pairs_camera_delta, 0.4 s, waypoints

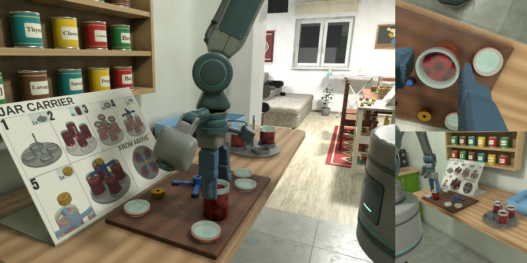R 27 127 622, 0 97 25, -44 23 -87, 65. Base. Camera 361, 0 -97 -25

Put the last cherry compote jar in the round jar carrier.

position x=+2 y=+8 z=+5 rotation rx=+0.0 ry=+0.0 rz=+0.1 | base forward=+0 left=+0 turn_left=+0.0
